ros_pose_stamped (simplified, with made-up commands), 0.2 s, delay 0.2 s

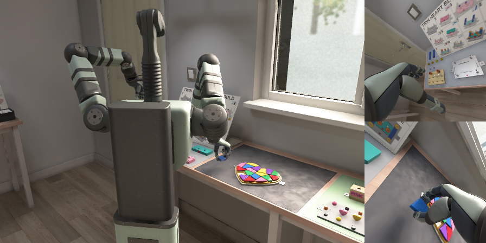R 383 -238 58, -2 1 -100, 53 -85 -2, 26, tips 13 19 104, 20 57 105, 6 57 105, -8 34 51. L 524 205 307, 0 0 -100, -100 0 0, 81, tips 13 10 103, 18 -89 104, 3 -89 105, -11 -90 102. Base. Camera -914 -262 661, 94 16 -31, 16 -99 -2
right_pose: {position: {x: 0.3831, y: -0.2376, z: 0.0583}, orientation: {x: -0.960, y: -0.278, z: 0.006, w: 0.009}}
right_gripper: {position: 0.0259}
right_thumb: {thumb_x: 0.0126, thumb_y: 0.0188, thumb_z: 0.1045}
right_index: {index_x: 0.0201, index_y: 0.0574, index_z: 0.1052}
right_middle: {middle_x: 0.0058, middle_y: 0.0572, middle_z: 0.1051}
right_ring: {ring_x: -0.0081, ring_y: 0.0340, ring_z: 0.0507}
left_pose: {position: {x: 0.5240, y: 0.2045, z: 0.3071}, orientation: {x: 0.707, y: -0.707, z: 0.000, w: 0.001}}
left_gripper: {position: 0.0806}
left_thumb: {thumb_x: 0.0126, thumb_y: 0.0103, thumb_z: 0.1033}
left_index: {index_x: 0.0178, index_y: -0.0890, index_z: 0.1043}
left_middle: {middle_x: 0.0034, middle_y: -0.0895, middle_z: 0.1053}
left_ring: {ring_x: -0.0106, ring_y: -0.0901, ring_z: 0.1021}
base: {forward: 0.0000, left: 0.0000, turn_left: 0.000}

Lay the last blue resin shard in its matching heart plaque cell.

right_pose: {position: {x: 0.3994, y: -0.2612, z: 0.0608}, orientation: {x: -0.838, y: -0.545, z: 0.019, w: 0.028}}
right_gripper: {position: 0.0112}
right_thumb: {thumb_x: 0.0128, thumb_y: 0.0267, thumb_z: 0.1032}
right_index: {index_x: 0.0191, index_y: 0.0540, index_z: 0.1046}
right_middle: {middle_x: 0.0055, middle_y: 0.0529, middle_z: 0.1038}
right_ring: {ring_x: -0.0081, ring_y: 0.0350, ring_z: 0.0490}
left_pose: {position: {x: 0.5243, y: 0.2033, z: 0.3071}, orientation: {x: 0.707, y: -0.707, z: 0.000, w: 0.000}}
base: {forward: -0.0001, left: -0.0001, turn_left: 0.000}
